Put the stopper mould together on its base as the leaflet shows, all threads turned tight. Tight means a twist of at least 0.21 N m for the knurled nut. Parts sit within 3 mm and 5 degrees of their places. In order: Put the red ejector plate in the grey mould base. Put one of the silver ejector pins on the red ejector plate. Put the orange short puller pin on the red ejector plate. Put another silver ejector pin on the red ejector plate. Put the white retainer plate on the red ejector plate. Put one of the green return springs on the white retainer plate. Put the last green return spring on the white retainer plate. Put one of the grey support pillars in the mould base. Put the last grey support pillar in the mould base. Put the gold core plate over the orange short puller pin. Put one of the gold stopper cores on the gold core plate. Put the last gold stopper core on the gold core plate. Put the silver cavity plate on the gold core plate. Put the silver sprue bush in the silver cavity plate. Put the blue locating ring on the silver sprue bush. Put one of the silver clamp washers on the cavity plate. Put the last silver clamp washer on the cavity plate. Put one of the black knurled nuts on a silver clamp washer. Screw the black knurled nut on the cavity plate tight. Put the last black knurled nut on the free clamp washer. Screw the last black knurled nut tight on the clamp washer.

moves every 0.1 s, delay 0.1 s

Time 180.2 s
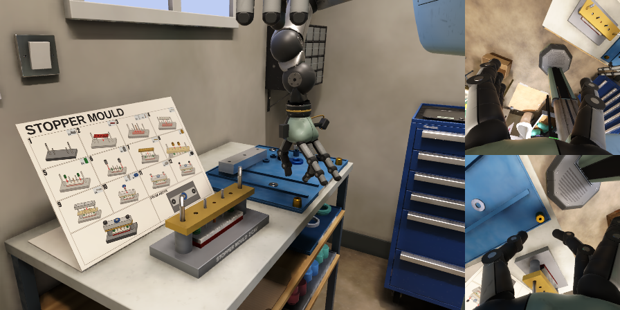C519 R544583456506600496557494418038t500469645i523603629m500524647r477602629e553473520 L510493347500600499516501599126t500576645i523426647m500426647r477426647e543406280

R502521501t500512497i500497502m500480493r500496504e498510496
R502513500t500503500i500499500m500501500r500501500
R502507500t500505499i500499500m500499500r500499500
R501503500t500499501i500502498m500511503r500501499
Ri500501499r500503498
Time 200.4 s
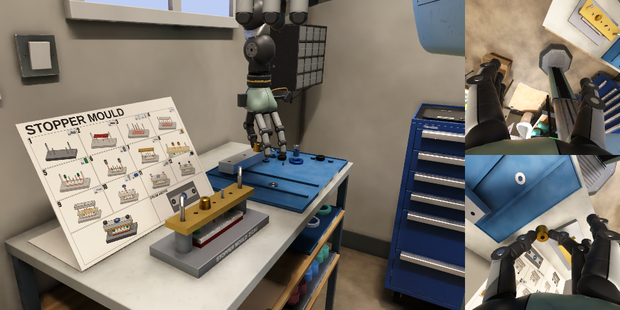C519 R515562463502600499553498415017t500482645i523577645m500516646r477578645e548462518 L510492347500600499516501599126t500576645i523426647m500426647r477426647e543406280

R477492451499486500500e461494460
R478492451498486499500e463486457
R478492452498486499500e467487456
R478493454499487500500e472493456
R482503461499489500500
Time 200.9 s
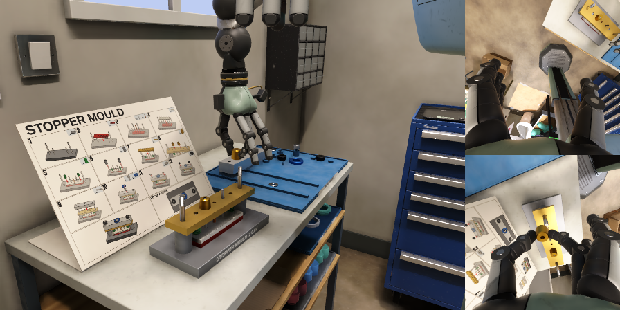C519 R501559436504600498574495433017t500482645i523577645m500516646r477578645e528457494 L510493346500600499516501599126t500576645i523426647m500426647r477426647e543406280

R486514470499491500500
R492519482499494500500
R497518494
R501513500
R502507501
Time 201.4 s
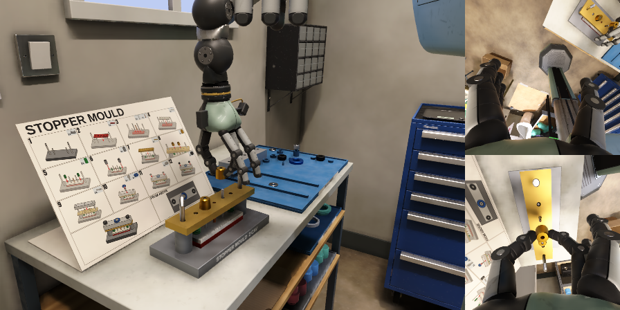C519 R495567425506600498581494442017t500482645i523577645m500516646r477578645e524463484 L510493346500600499516501599126t500576645i523426647m500426647r477426647e543406280

R501503501
hold
R501499500
hold
hold
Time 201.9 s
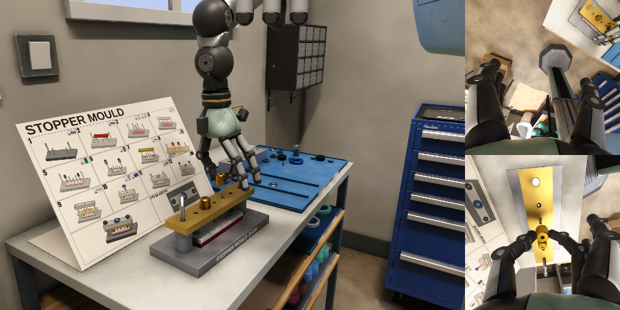C519 R495568425505600497581494442017t500482645i523577645m500516646r477578645e524463484 L510493346500600499516501599126t500576645i523426647m500426647r477426647e543406280

hold
R502499502
R502499503
hold
hold
hold
